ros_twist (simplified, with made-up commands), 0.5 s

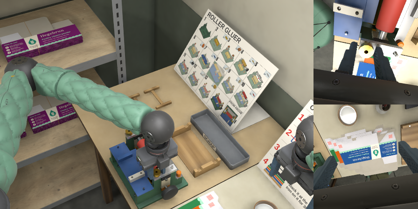R 752 2 303, 0 0 -100, 0 -100 0, 110. L 546 296 141, 0 0 -100, 100 0 0, 30. Base. Camera 226 -247 1103, 35 59 -73, 87 -49 1

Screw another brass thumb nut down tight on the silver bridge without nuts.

right_twist: {linear: {x: 0.000, y: 0.000, z: 0.000}, angular: {x: 0.00, y: 0.00, z: 0.00}}
right_gripper: {position: 0.110}
left_twist: {linear: {x: 0.000, y: 0.000, z: 0.000}, angular: {x: 0.01, y: 0.00, z: -0.20}}
left_gripper: {position: 0.000}
cmd_vel: {linear: {x: 0.000, y: 0.000}, angular: {z: 0.000}}
